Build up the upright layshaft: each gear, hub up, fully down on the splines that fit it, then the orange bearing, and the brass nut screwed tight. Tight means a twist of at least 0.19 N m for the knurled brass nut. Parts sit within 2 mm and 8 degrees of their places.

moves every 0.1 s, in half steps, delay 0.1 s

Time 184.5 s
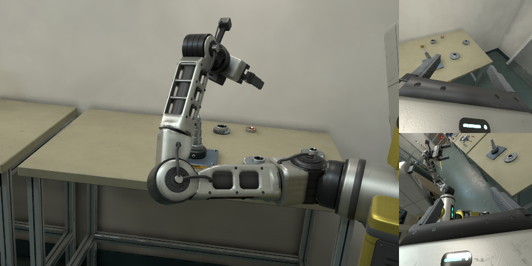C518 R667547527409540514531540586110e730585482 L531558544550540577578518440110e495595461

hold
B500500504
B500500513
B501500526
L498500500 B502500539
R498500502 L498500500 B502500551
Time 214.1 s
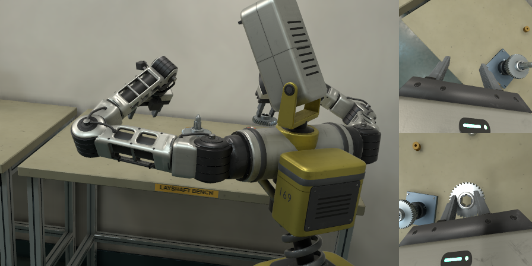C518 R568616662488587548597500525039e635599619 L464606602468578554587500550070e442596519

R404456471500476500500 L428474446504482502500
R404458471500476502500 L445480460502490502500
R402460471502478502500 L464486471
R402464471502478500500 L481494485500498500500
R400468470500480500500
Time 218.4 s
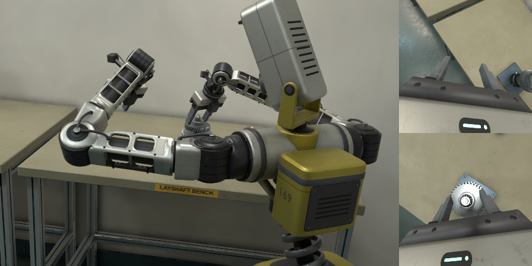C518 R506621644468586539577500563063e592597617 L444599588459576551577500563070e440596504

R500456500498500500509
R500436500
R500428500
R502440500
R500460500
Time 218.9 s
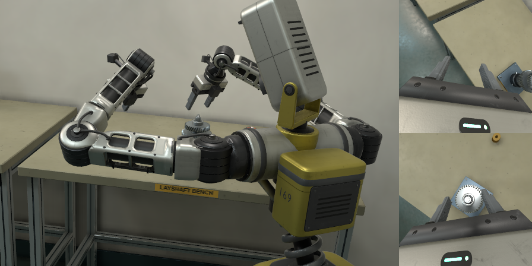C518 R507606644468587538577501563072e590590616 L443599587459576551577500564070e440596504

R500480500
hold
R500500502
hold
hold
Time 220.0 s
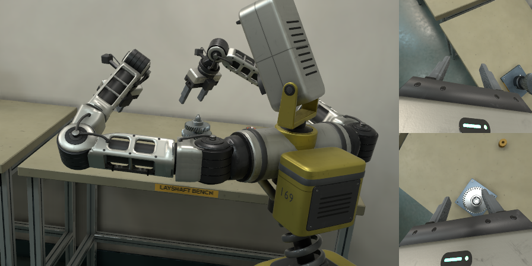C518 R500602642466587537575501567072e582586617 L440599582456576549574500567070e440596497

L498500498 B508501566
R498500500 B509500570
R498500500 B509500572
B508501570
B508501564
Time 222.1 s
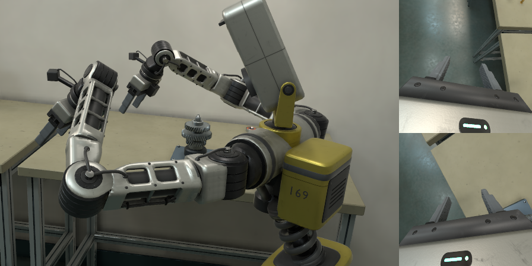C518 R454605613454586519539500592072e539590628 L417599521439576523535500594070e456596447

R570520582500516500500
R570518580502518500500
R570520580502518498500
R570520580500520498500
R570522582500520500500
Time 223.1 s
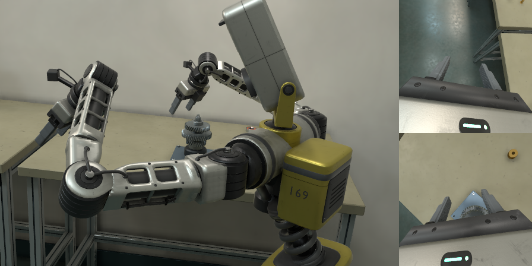C518 R493616657463586536569500572072e578600646 L417599521439576523535500594070e456596447

R572520580502524500500
R572522580502524500500
R572522580502522500500
R570522580502522500500
R570522580500522500500
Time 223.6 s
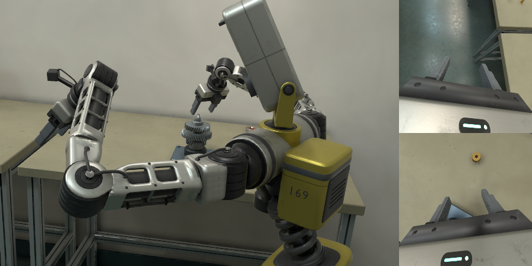C518 R511622677470585544582499557072e596602646 L417599521439576523535500594070e456596447

R570524578500522500500
R572524578502522502500
R572524580502522502500
R570524580502520500500
R570526578502520500500
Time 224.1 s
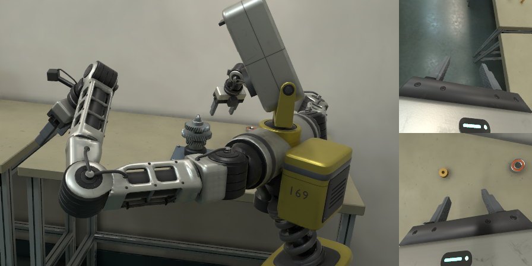C518 R531628699479584550592500539072e606602644 L417599521439576523535500594070e456596447

R571528576502518500500
R571528576502518500500
R571528576502516500500
R569530575502514500500
R563532571502514500500
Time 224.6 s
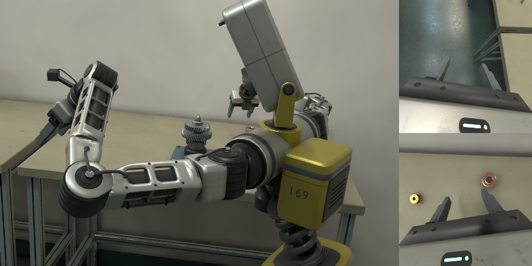C518 R553637722489584554598500520072e609603643 L417599521439576523535500594070e456596447

R553536562500510500500
R539534543500506500500
R524528526
R509516513
hold
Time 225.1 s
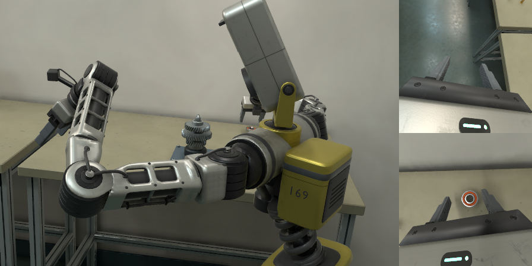C518 R566646737493584554599500512072e605605644 L417599521439576523535500594070e456596447

hold
hold
R502520500
R504540500
R504540500
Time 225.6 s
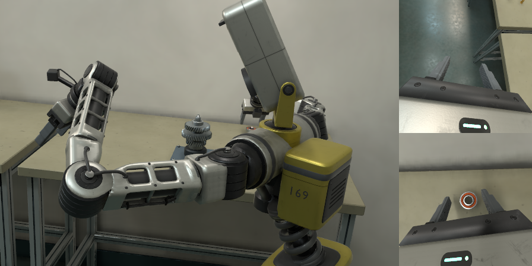C518 R566649737494584555599500512072e604606644 L417599521439576523535500594070e456596447

R502528500
R500516500
R500506500500500500460
R500500500500500500460
R500500500500500500460
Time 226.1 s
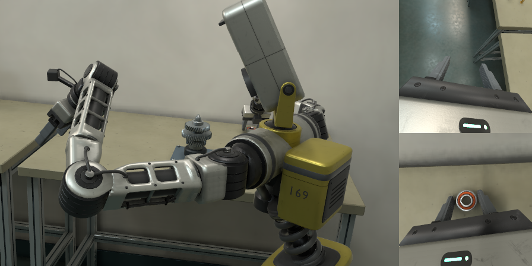C518 R567654737493584555599500512046e604608644 L417599521439576523535500594070e456596447

R500500500500500500490
R500496500500500500490
R498476498500500500490
R496452496
R491432485
R486420475
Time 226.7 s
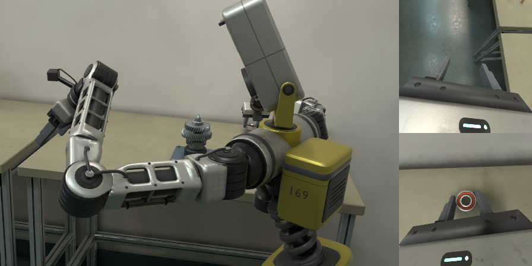C518 R566649737493584555599500512045e605606644 L417599521439576523535500594070e456596447

R477416462e518472497
R468420449
R460428439
R457436433
R453446426
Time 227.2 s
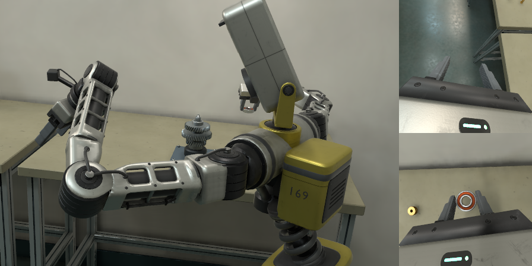C518 R559628725493583555599500512045e609600643 L417599521439576523535500594070e456596447

R450452422
R448460420
R446464418
R444470418500492500500
R444474416500484500500
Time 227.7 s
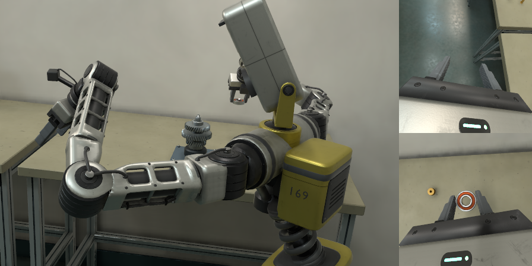C518 R547616706493583555599500512045e608599643 L417599521439576523535500594070e456596447

R442478413498476500500
R439482411498468500500
R439484411498462500500
R439488411498460500500
R439490409500458500500e479496506
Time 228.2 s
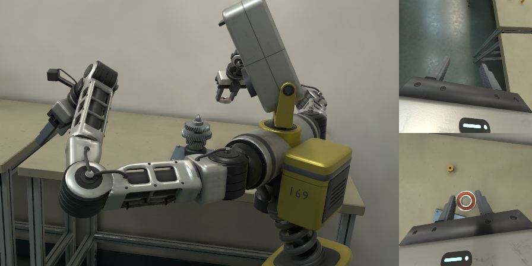C518 R530609680480583552593500536045e603598645 L417599521439576523535500594070e456596447

R439492409500458500500e475496506
R439496409498460500500e467498508
R441500411498464500500e461500507
R448502420500472500500e459502507
R457504433500478502500e462500503
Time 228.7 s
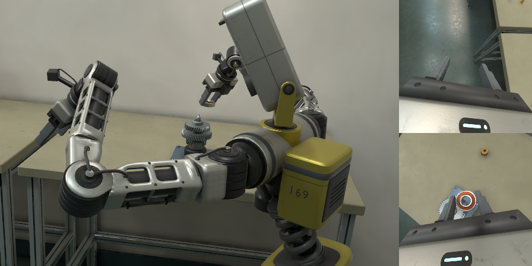C518 R515608658464583542576499565045e595598646 L417599521439576523535500594070e456595447

R468508449
R478510466498496500500
R491508485
R498502496500500500500
hold
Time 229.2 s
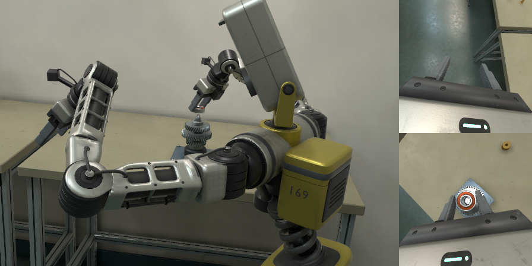C518 R506610644459584536566500575045e587598646 L417599521439576523535500594070e456595447

hold
R502516502
R504532504
R502532504
R500524502
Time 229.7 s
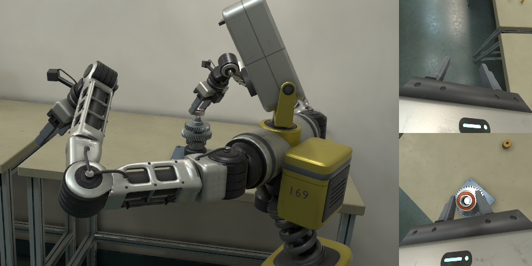C518 R506613644459583537566500575045e589600646 L417599521439576523535500594070e456595447

R500520500
R500520500
R500512500
hold
hold
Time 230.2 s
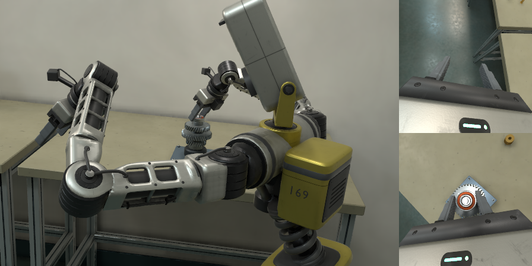C518 R506618644458583537566500575045e591601646 L417599521439576523535500594070e456595447

R500500500500500500500
hold
hold
hold
R500500500500500500524
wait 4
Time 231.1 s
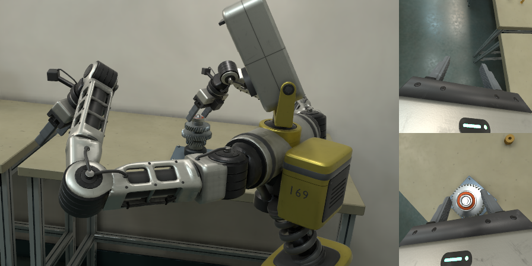C518 R506618644458583537566500575069e591601646 L417599521439576523535500594070e456595447

R500490506
R499476516
R497478536500504500500
R495490560502506500500
R492506584502508500500
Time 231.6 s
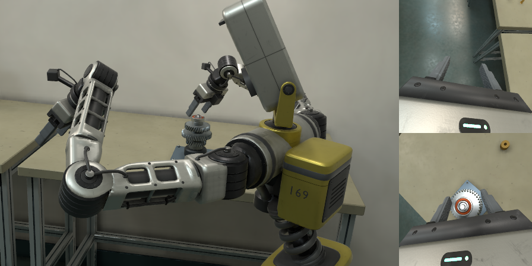C518 R506614650459583538568500574069e591600646 L417599521439576523535500594070e456595447

R491518598502510502500
R490526604504512502500
R492532604504514502497
R490536604504514502507
R490538602504514502506
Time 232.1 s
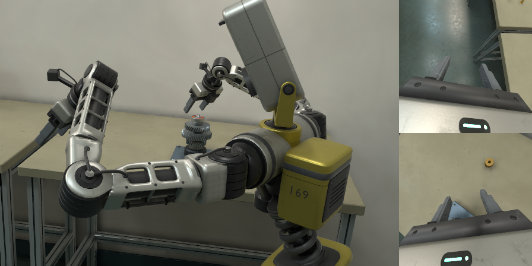C518 R504619674462582543574500567067e591602646 L417599521439576523535500594070e456595447

R490540602504514504500
R490542600504514504500
R493546598504514502500
R491550596504512502500
R491552590504510502500
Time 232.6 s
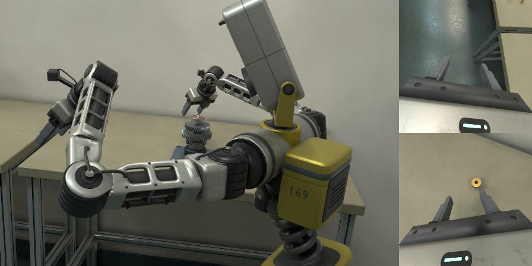C518 R501632705467580550583500556063e583606646 L417599521439576523535500594070e456595447

R492554578504508502500
R494548556504506502500
R495540534
R497524516502502500500
hold
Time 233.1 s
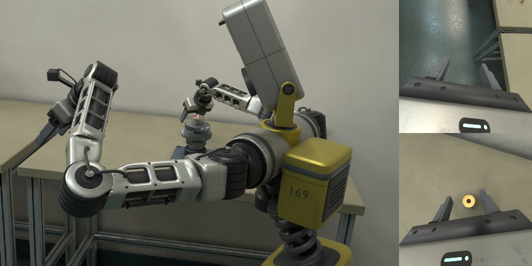C518 R500645720469579553586500551063e571609644 L417599521439576523535500594070e456595447

hold
hold
R502524500
R504544500
R504544500
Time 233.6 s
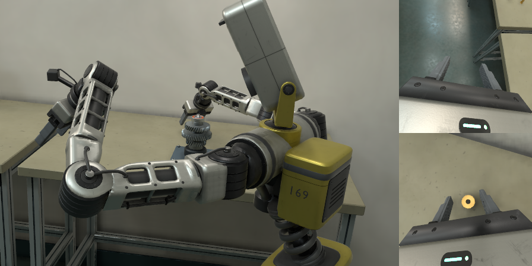C518 R500649720469579553586500551063e571610644 L417599521439576523535500594070e456595447

R502530498
R500516498
R500506500
hold
hold
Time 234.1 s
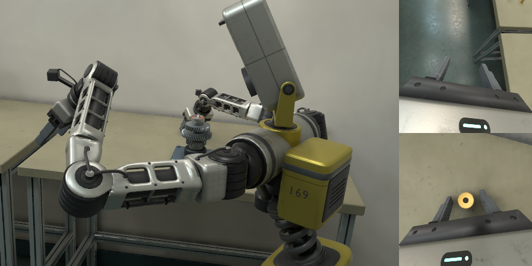C518 R500654721469579553586500551063e571613643 L417599521439576523535500594070e456595447

R500500500500500500460
R500500500500500500460
R500500500500500500460
R500500500500500500464
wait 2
R500490494
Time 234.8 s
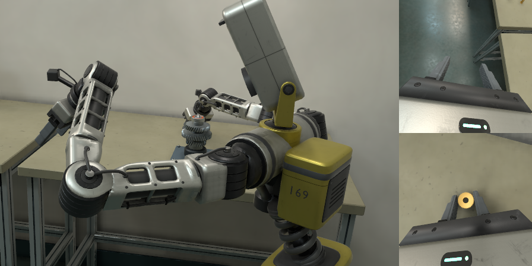C518 R500654720469579553586500551036e571613643 L417599521439576523535500594070e456595447

R501470484
R502450470500494500500
R506440452500490500500
R505438436500486500500
R506436426498482500500
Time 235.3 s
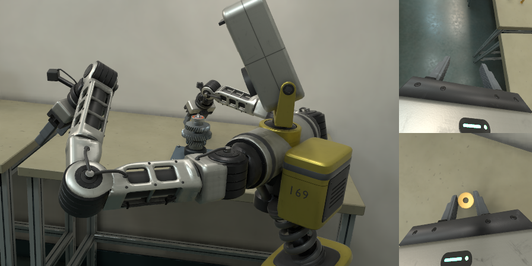C518 R501644712466578552584500555036e578610645 L417599521439576523535500594070e456595447

R506436418498480500500
R506440416500480500500
R504442414500478500500
R505442412498476500500
R507446410498476500500
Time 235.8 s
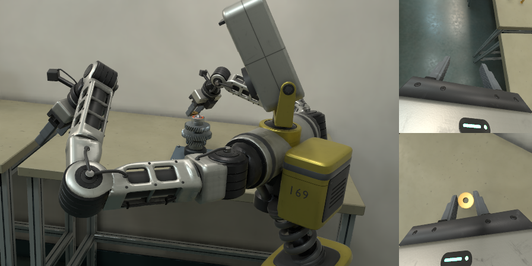C518 R503627689457578545572500570036e591606646 L417599521439576523535500594070e456595447

R507448410500476500500e524476500
R505450408500476500500
R507450406498478500500
R507454406498480500500
R507460408500482500500
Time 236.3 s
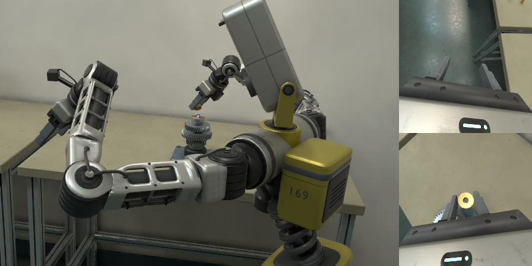C518 R505613664449579534555500583036e598601646 L417599521439576523535500594070e456596447

R506468416500484500500
R506478426498488500500
R504494442498492500500
R503508464
R501512482500498500500
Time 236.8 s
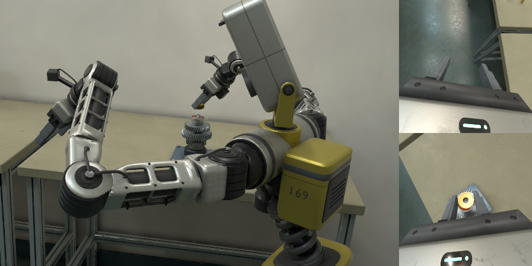C518 R506608645445579528546500589036e597599646 L417599521439576523535500594070e456596447

R501506492
hold
hold
hold
R498508502
R496516502
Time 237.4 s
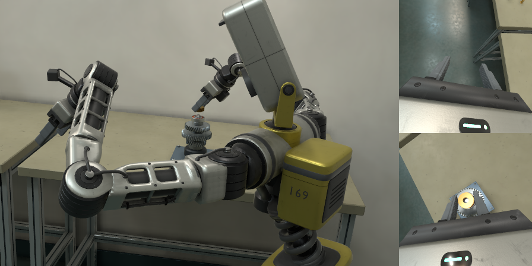C518 R506609643445579528545500589036e598600646 L417599521439576523535500594070e456596447

R498516500
R500510500
R500506500
R498502500500502500500
R498500502500512500500
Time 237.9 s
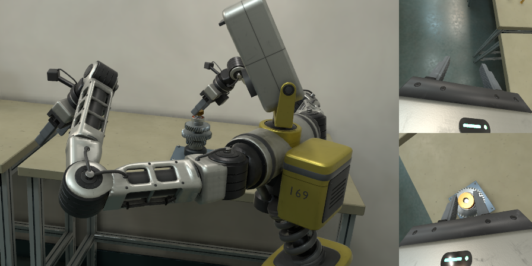C518 R506613644445579528545500589036e599601645 L417599521439576523535500594070e456596447

R500500502500522500500
R500500502500530500500
R500500504500534500500
R500500504500536500500
R500500504500538500500
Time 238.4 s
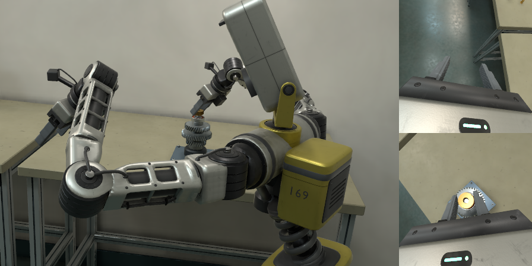C518 R506613644452579539563500577036e593600646 L417599521439576523535500594070e456596447

R500500502500538500500
R500500502500534500500e468486502
R500500502500520500500
R498500502500508500500
hold
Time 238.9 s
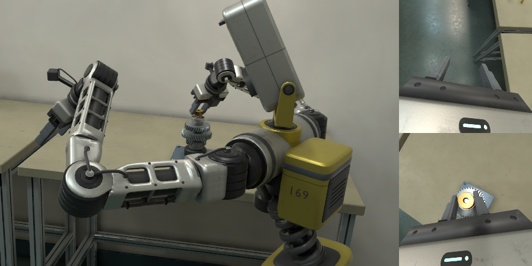C518 R507613644466579551583500555036e584598646 L417599521439576523535500594070e456595447

hold
R500500500
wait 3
R500500500500500500524
hold
hold
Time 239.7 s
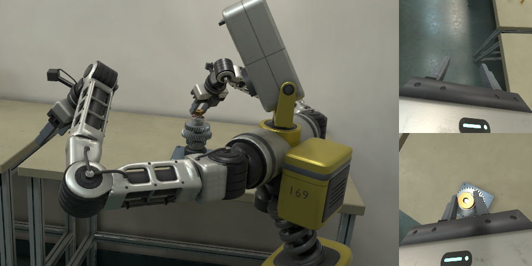C518 R507613644467579552584500555044e584598646 L417599521439576523535500594070e456595447

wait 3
R500498500 L500498500
R500486500e500486500 L500486500e500486500
R500468500e500468500 L500468500e500468500
R500456500e498458500 L500456500e500456500
R500452500e498454500 L500450500e498456502
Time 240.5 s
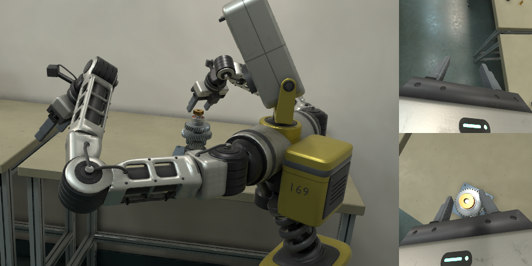C518 R507609645467579552584500555060e584595646 L417595521439576523535500594070e456592447

R500454500e498454500 L500452500e498456502
R500462500e502458500 L500462500e500456498
R500476500e502470500 L500478500e502470496
hold
hold
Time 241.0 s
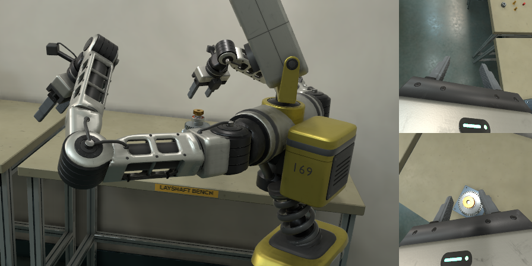C518 R507598644467579552584500554060e584584646 L417584521439576523535500594070e456581447

R498504500500492494500
R500508500503482486500
R500510502506470478500
R500510502508460471500
R500512500509454467500
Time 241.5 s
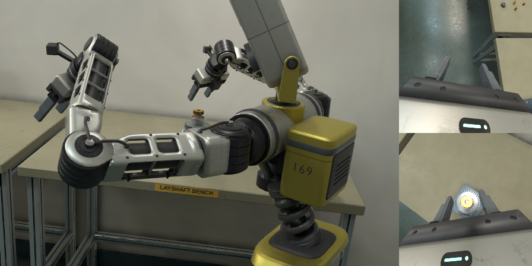C518 R507600645468581549575491565060e584583646 L417584521439576523535500594070e456581447

R500512498507450466500
R500510498507448466500
R502510498506448468500
R502510500504448468500
R500510500504446468500
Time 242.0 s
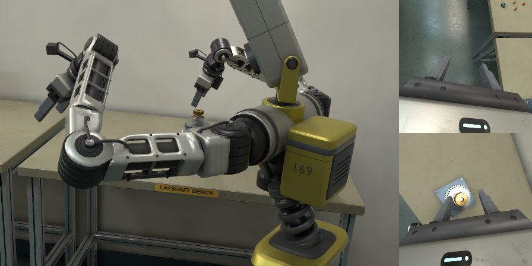C518 R507602644473587542536469588060e583582646 L417584521439576523535500594070e456581447

R500510498504446470500
R502508498504446472500
R502508500502444474500
R500508500502444474500
R500510498502442476500
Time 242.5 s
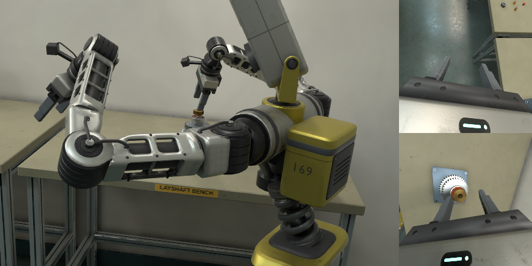C518 R507605644480593531473464589060e582581646 L417584521439576523535500594070e456581447

R500510498500442476500
R502508498500442478500
R502508498500442480503
R502508498498442480500e500494500
R500508498498440480500e502482500
